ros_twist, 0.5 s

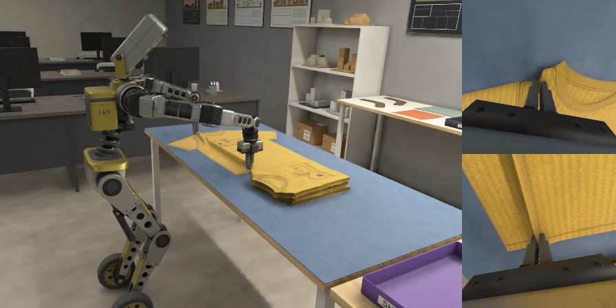R 520 -302 25, 0 0 -100, 100 3 0, 4. L 507 325 25, 1 0 -100, 100 2 1, 5. Base. Camera -315 -1735 646, 43 84 -32, 89 -45 3

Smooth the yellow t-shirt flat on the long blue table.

right_twist: {linear: {x: 0.000, y: -0.001, z: 0.111}, angular: {x: 0.00, y: -0.07, z: 0.00}}
right_gripper: {position: 0.000}
left_twist: {linear: {x: -0.001, y: 0.001, z: 0.111}, angular: {x: 0.00, y: -0.07, z: 0.00}}
left_gripper: {position: 0.000}
cmd_vel: {linear: {x: 0.000, y: 0.000}, angular: {z: 0.000}}
